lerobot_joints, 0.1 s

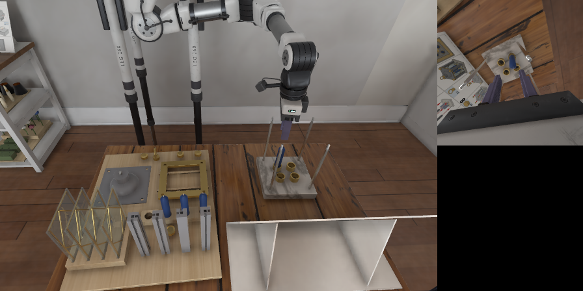R joints -92 101 97 90 82 82 107, 625 421 201, 2 5 -100, -97 24 -1, 38. Torso joints 672. Base. Camera 1172 167 646, -74 8 -67, 8 100 3
{"j1.pos": -91.7, "j2.pos": 101.0, "j3.pos": 96.6, "j4.pos": 89.9, "j5.pos": 81.9, "j6.pos": 82.4, "j7.pos": 106.8, "grip.pos": 34, "t1.pos": 672.4, "forward.pos": 0.0, "left.pos": 0.0, "turn_left.pos": 0.0}

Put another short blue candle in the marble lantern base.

{"j1.pos": -90.5, "j2.pos": 102.8, "j3.pos": 95.0, "j4.pos": 91.3, "j5.pos": 80.1, "j6.pos": 84.0, "j7.pos": 103.5, "grip.pos": 34, "t1.pos": 672.3, "forward.pos": 0.0, "left.pos": 0.2, "turn_left.pos": 0.0}
